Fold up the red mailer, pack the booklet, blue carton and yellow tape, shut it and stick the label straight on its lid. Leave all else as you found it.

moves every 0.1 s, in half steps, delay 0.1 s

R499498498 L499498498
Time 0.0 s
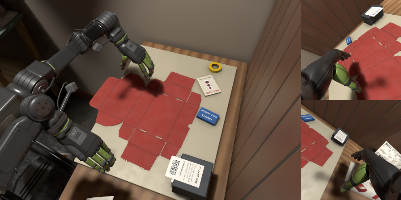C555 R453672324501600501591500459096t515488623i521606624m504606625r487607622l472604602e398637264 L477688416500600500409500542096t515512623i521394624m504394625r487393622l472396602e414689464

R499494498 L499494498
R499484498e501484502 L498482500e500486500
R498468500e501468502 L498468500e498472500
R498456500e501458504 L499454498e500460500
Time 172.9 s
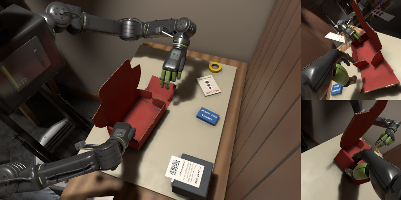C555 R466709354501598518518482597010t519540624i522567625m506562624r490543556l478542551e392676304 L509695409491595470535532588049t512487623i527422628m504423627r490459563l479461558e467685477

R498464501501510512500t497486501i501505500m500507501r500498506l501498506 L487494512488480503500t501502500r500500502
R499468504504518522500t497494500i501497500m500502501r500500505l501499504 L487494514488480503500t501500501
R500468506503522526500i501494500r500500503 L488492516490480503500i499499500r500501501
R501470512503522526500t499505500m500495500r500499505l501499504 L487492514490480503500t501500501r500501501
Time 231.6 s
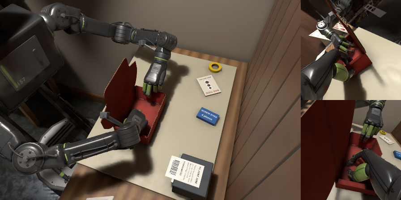C555 R470718375467592522549497587015t514540621i524560626m508581621r490544555l478542549e406676320 L491711409493598481541520589007t515459621i524436624m505437623r490457556l478458551e457695484

Rt505529485i496484493m498494503r500500499l501500500 L498536492
Rt504521488i497488494 L498536492
Rt505514492l500501499
Rt505508496i498490495m498500503r500501499l500501499
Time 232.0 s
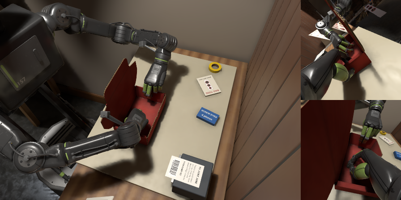C555 R471718376467592522549496587000t513557614i522553623m508577621r490542557l478541552e406676320 L491713409493598481541520589005t516457620i523436624m506438623r490457556l478458551e457696484

Rt505505498i499492497m498502504
Rt505503499i499494498m498503504
R496528491t504497502i500497499m498507504r500501498l500501498 L496528493t502484494i499510498m500509497
Rt502490504i500501501m499511504 L497532495t502486495i499509498m500508498
Rt501483506i501505502m499515504r499501498 L497536495t501487495i499508498m500507498
Rt501481506i501507502m498516504 L497536497
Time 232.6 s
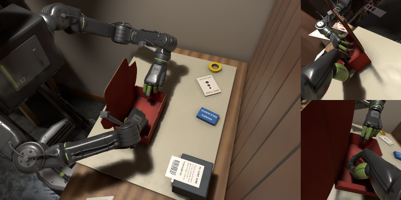C555 R470718376467592522549496587000t513555616i523553623m508578621r490544555l478542550e406676320 L491713409493598481541520589005t516458620i523437624m506438623r490457556l478458551e457696484

R497528497i501506502m498514504r500499502l501499502 L497538497t501487495i499506498m500505498
Rt501503499i500498499m498508504r500498504l501498504 L497538497
Rt503518492i498489496m498501504 L497538497t501488496
Rt505531485i496482492m498494503r500499501
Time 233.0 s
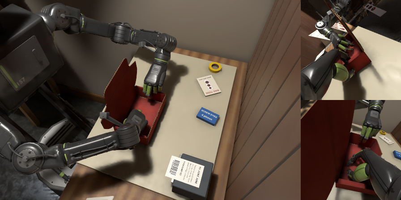C555 R470718375467592522549496587016t515540621i524559625m508582621r490543557l478541551e406676320 L491714409494598480542520589004t517458621i523439624m506440623r490456556l478458551e457696484

Rt504524487i497487494r500500499l500501499 L497538497i500505499
Rt504518490r500501498
Rt505513492m498498503
Rt505507496i499490495m498500503
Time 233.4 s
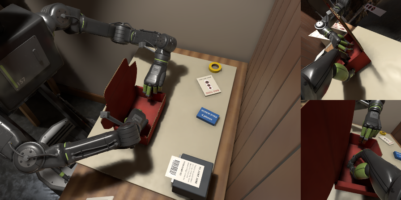C555 R471718376467592523549496587000t513557615i522554623m508577621r490542557l478542552e406676320 L492714409495598480542520589004t517459621i523439624m506440623r490456556l478458551e456696484

Rt505503499i499493497m498503504r500500499l500500499 L497536497t500490496i499504499m500503499
Rt504501500i499494498m498504504 L498538499t500491497i499503499m500502499
Rt503496502i499498499m498507504r500501498l500501498 Lt500492497
Rt503489505i500502501m498511505r500501498 L497540497i500502499m499501499
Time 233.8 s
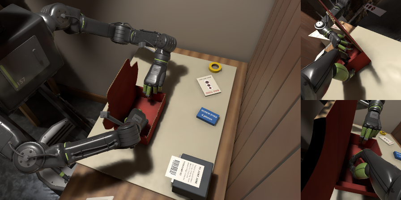C555 R470718376467592522549496587000t513556615i523553623m508578621r490543556l478542551e406676320 L492714409495598480542520588005t517459621i523439624m506440623r490456556l478458551e456696484

Rt502482506i501506502m498515504r500501498l500501498 Lt500493498
Rt501482506i502507502m498515504r500500501l501500501 L498540499m500501500
Ri501505502r500499503l501499503 L498540499t500493498
Rt501504498i500497499m498508504r500498504l501498504
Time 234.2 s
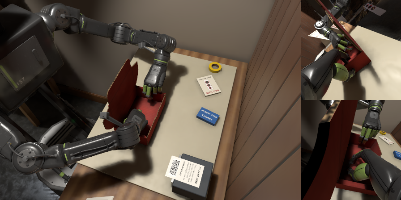C555 R470718375467592522549496587009t514544620i523557624m508581621r490544554l477543549e406676320 L491715408495598480542520588006t517460622i523439624m506439622r490456556l478458551e456696484

Rt503519492i497488495m498500504 Li500501500
Rt505530484i496482492m498494503
Rt504524487i497487494m498494503r500501499l500500499
Rt504518490i498487494r500501498l500501498
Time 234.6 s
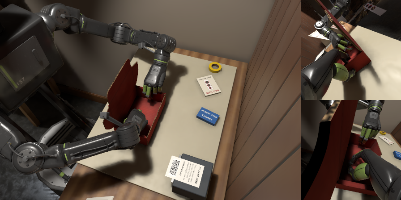C555 R470718375467592522549496587004t516549618i523555623m508580621r490542558l478541553e406676320 L492715408495598480542520588006t517460622i523439624m506440623r490456556l478458551e456696484

Rt505515491m498498503
Rt505512493i499488495m498499503
Rt505508496i499490496m498501504
R496520493t504504498i499492497m498503504 L498534501t500493498
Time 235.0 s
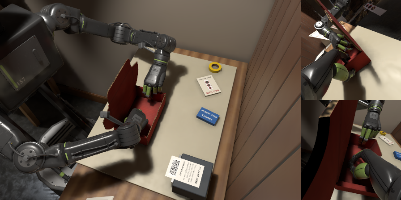C555 R470718376467592522549496587000t513557615i522554623m508577621r490543556l478542551e406676320 L492715408496598480542520588006t517460622i523439624m506440623r490456556l478458551e456696484

R503484495t504497502i499497499m498506504r500501498l500501498 L499518502
R512444499t502490504i500502501m499510504 L499498502t500495499i500501500
R517416502t501483506i501505502m500512501r500501498 L501488502t500499500m500501500
R512414497t501481506i502507503m500510501 L500480500t500501500i500499500m500499500r500499500
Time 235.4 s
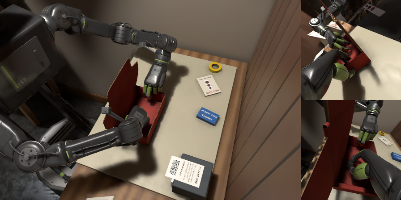C555 R472713375465591521549499587000t513553617i523554623m506584625r490543555l478543550e408673320 L492714409494598482542519589006t516460622i523438624m506439623r490456556l478458551e457696484

R507424481499498496500t501483505i501508502m500500501r500499501l500499501 L496470499t500504500i500497500m500497500r500499500
R509436464500494492500t500486502i501509501m500486500r500496505l501499504 L496464499t500499499i500501499m500501499
R516452444499490490500t500488501i500509500m500478499r500497511l501497510e508458500 L504458499t500501500i500499500m500499500
R518466435499486488500t501485502i499513500m500489499 L512454499t500506500i500495500m500495500
